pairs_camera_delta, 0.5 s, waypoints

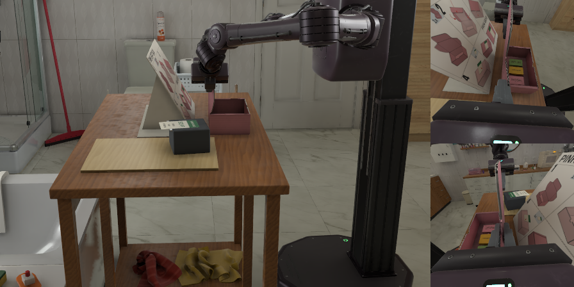R -21 -227 1942, 5 62 -78, -100 1 -5, 7. L -20 -177 1733, -3 36 93, 100 -2 4, 0. Base. Camera 1356, 0 -95 -32

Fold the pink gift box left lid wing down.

R: position x=+8 y=+0 z=+0 rotation rx=-0.4 ry=-1.3 rz=+6.1 grip=-7 | L: position x=+50 y=-6 z=+35 rotation rx=-0.6 ry=+0.2 rz=-0.1 | base forward=+0 left=+0 turn_left=+0.0
